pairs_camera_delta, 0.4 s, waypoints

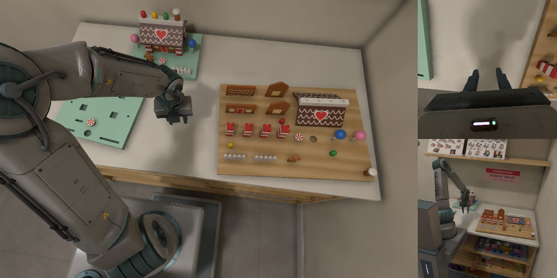R -107 -65 756, 0 34 94, 100 -8 3, 39. Base. Camera 797, 0 -34 -94

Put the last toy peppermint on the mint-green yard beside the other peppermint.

position x=+151 y=+5 z=-22 rotation rx=+0.0 ry=-0.6 rz=-2.2 | base forward=+0 left=+0 turn_left=+0.0
